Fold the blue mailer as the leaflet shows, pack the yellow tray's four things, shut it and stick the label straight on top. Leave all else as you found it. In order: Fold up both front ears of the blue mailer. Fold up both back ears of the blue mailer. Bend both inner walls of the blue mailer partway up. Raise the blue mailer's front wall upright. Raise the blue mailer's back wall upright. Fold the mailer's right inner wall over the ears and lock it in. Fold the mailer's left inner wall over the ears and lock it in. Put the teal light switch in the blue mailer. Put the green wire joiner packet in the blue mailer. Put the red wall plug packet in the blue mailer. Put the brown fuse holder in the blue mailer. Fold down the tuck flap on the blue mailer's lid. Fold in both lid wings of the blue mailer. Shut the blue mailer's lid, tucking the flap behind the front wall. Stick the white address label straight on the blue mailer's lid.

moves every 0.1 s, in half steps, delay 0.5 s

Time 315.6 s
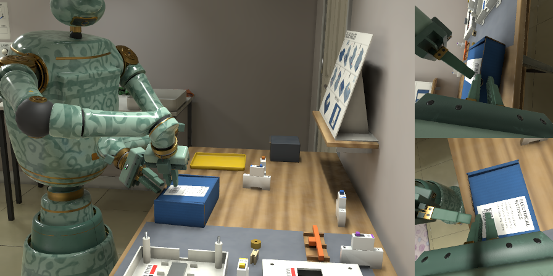C514 R476608559509588546598500480010e403551510 L468612563575541448460591515015e464592653

R512468409498512501500 L513450545505500529500
R511472412498512501512 L512452543506498528511
R511476424500508500500 L510460535506498524500
R508482443500506500500 L508468527504498520500
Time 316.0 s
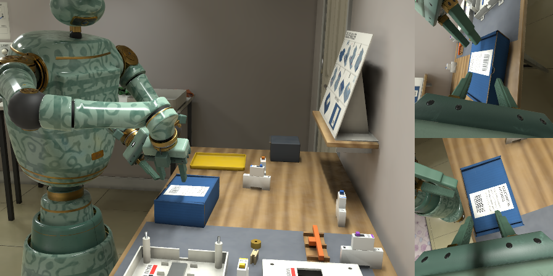C514 R479600544512588546597500474049e401546508 L470602572565558450443580518052e465594659

R505490472 L504482516
R502496492 L501494506
hold
L500500500500500500500
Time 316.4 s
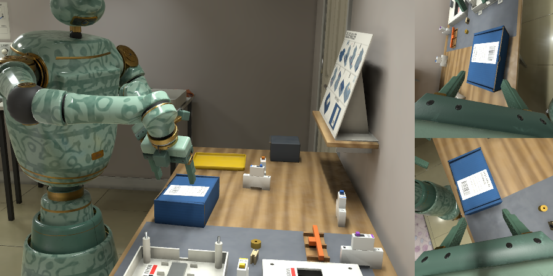C514 R481593524516588544594500466080e400543508 L473591581550573453427564522081e462597661

hold
hold
hold
hold
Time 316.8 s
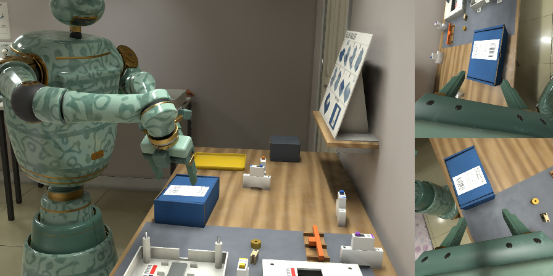C514 R483591518516588544593500464080e402542509 L473588584545576454422559522081e457599658

hold
hold
L498498501
hold
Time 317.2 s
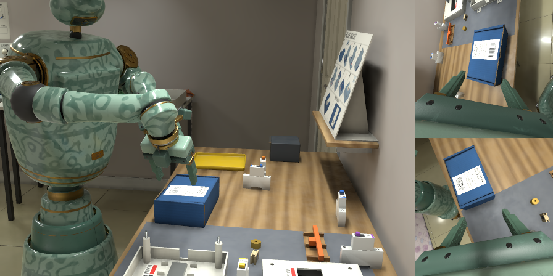C514 R483591518516588544593500464080e402541509 L474588584545576454422559522081e457599658

hold
hold
hold
hold
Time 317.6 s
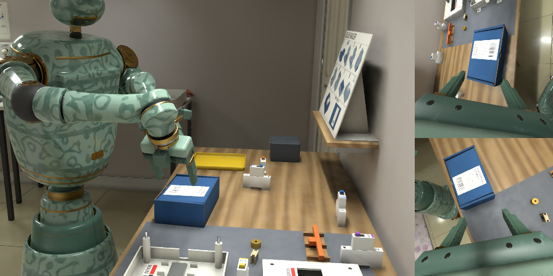C514 R483591518516588544593500464080e402541509 L474588584545576454422559522081e457599658

done
